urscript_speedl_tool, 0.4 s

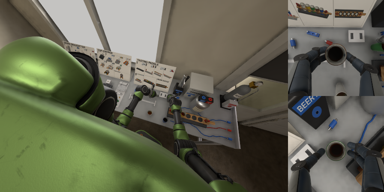R 298 920 408, 38 89 24, 54 0 -84, 57, tips 0 -37 146, 12 37 147, -12 37 147. L 86 850 445, 17 89 42, 92 0 -39, 40, tips 0 29 145, 12 -29 146, -12 -28 146. Base. Camera 990, 0 89 45, 100 0 0

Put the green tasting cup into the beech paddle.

speedl(in_tool([-0.004, 0.000, 0.008, 0.00, 0.00, 0.00]), a=5) # right
rq_move(168) # right
set_thumb([0.000, 0.017, 0.000]) # right
set_index([0.000, -0.015, 0.000]) # right
set_middle([0.000, -0.015, 0.000]) # right
speedl(in_tool([0.000, 0.000, 0.000, 0.00, 0.00, 0.00]), a=5) # left
rq_move(204) # left
set_thumb([0.000, 0.000, 0.000]) # left
set_index([0.000, 0.000, 0.000]) # left
set_middle([0.000, 0.000, 0.000]) # left
set_base([0.000, 0.000, 0.000])
